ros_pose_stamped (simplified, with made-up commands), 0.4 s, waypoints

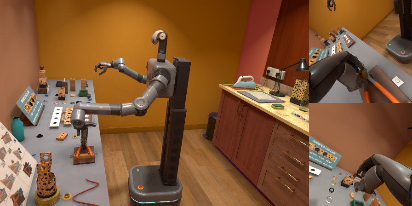R 527 -395 310, 57 -9 -82, 80 -14 58, 26, tips 16 25 124, 25 68 124, 6 68 124, -13 40 66. L 570 398 72, 0 1 -100, 1 100 1, 31, tips 18 -24 123, 26 -71 125, 6 -71 124, -13 -42 59. Base. Camera 421 1690 809, -19 -92 -34, -98 17 9
right_pose: {position: {x: 0.5272, y: -0.3955, z: 0.3098}, orientation: {x: 0.730, y: 0.613, z: 0.199, w: 0.227}}
right_gripper: {position: 0.0261}
right_thumb: {thumb_x: 0.0164, thumb_y: 0.0254, thumb_z: 0.1236}
right_index: {index_x: 0.0255, index_y: 0.0682, index_z: 0.1245}
right_middle: {middle_x: 0.0056, middle_y: 0.0678, middle_z: 0.1242}
right_ring: {ring_x: -0.0131, ring_y: 0.0405, ring_z: 0.0663}
left_pose: {position: {x: 0.5704, y: 0.3981, z: 0.0725}, orientation: {x: 0.005, y: 1.000, z: 0.006, w: 0.001}}
left_gripper: {position: 0.0308}
left_thumb: {thumb_x: 0.0183, thumb_y: -0.0240, thumb_z: 0.1233}
left_index: {index_x: 0.0258, index_y: -0.0714, index_z: 0.1247}
left_middle: {middle_x: 0.0056, middle_y: -0.0712, middle_z: 0.1243}
left_ring: {ring_x: -0.0134, ring_y: -0.0419, ring_z: 0.0588}
base: {forward: 0.0000, left: 0.0000, turn_left: 0.000}

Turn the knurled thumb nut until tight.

right_pose: {position: {x: 0.5274, y: -0.3960, z: 0.3095}, orientation: {x: 0.730, y: 0.613, z: 0.199, w: 0.227}}
right_gripper: {position: 0.0257}
right_thumb: {thumb_x: 0.0165, thumb_y: 0.0255, thumb_z: 0.1236}
right_index: {index_x: 0.0256, index_y: 0.0676, index_z: 0.1245}
right_ring: {ring_x: -0.0133, ring_y: 0.0403, ring_z: 0.0657}
left_pose: {position: {x: 0.5701, y: 0.3957, z: 0.0721}, orientation: {x: -0.321, y: 0.947, z: 0.003, w: 0.001}}
left_gripper: {position: 0.0342}
left_thumb: {thumb_x: 0.0178, thumb_y: -0.0219, thumb_z: 0.1233}
left_index: {index_x: 0.0256, index_y: -0.0723, index_z: 0.1250}
left_middle: {middle_x: 0.0056, middle_y: -0.0719, middle_z: 0.1244}
left_ring: {ring_x: -0.0133, ring_y: -0.0402, ring_z: 0.0657}
base: {forward: -0.0001, left: 0.0000, turn_left: 0.000}
